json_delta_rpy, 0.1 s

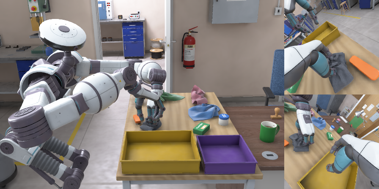R 616 -284 164, 0 0 -100, 94 33 0, 50, tips 21 23 153, 30 93 154, 6 94 154. L 635 -83 46, 0 1 -100, 11 99 1, 34, tips 21 -30 153, 30 -85 154, 6 -83 155. Base. Camera 621 -1490 757, -3 93 -37, 100 2 -3

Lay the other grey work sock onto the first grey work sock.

{"left": {"position": {"x": -0.5, "y": -0.3, "z": 0.1}, "grip": 0.22, "index": {"index_x": 0.0, "index_y": 1.3, "index_z": 0.0}, "middle": {"middle_x": 0.0, "middle_y": 1.6, "middle_z": 0.0}}}
